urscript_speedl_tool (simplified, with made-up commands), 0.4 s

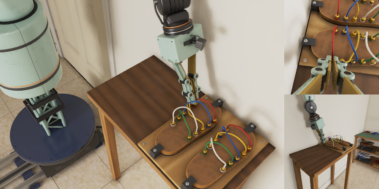R 174 689 589, 27 91 -32, -77 0 -64, 2. Base. Camera 760, 0 75 66, 100 0 0

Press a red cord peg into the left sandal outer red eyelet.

speedl(in_tool([-0.008, -0.001, 0.030, 0.00, 0.00, 0.00]), a=5)
rq_move(255)
set_base([0.000, 0.000, 0.000])
